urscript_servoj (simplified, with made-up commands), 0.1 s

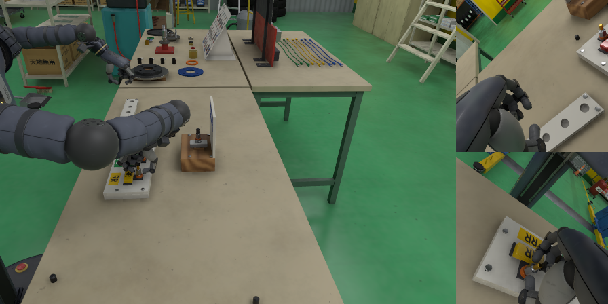R joints 83 24 -98 80 124 -92 -112, 442 -80 39, -6 2 -100, -97 25 6, 11, tips 18 28 106, 17 66 108, 6 44 74, -10 40 66, -21 39 60. L joints 120 109 -118 126 80 -56 4, 401 419 123, 5 -1 -100, -96 26 -5, 14, tips 17 -27 106, 18 -67 108, 7 -44 74, -10 -40 66, -21 -39 60. Torso joints 654. Base. Camera 478 -925 621, 22 82 -52, 97 -24 3
right: servoj([1.4461, 0.4158, -1.7131, 1.3982, 2.1565, -1.6065, -1.9529])
right: rq_move(225)
right: set_thumb([0.018, 0.028, 0.106])
right: set_index([0.017, 0.066, 0.108])
right: set_middle([0.006, 0.044, 0.074])
right: set_ring([-0.010, 0.040, 0.066])
right: set_little([-0.021, 0.039, 0.060])
left: servoj([2.1030, 1.9090, -2.0596, 2.1997, 1.3924, -0.9858, 0.0710])
left: rq_move(219)
left: set_thumb([0.017, -0.027, 0.106])
left: set_index([0.018, -0.067, 0.108])
left: set_middle([0.007, -0.044, 0.074])
left: set_ring([-0.010, -0.040, 0.066])
left: set_little([-0.021, -0.039, 0.060])
set_torso([0.654])
set_base([0.000, 0.000, 0.0000])

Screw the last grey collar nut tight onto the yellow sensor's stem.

right: servoj([1.4505, 0.3394, -1.7220, 1.3575, 2.0941, -1.7401, -2.1290])
right: rq_move(224)
right: set_index([0.017, 0.066, 0.107])
right: set_little([-0.021, 0.040, 0.060])
left: servoj([2.1036, 1.9082, -2.0590, 2.2011, 1.3922, -0.9868, 0.0729])
left: set_index([0.017, -0.067, 0.108])
left: set_middle([0.007, -0.044, 0.073])
set_base([0.000, 0.000, 0.0001])
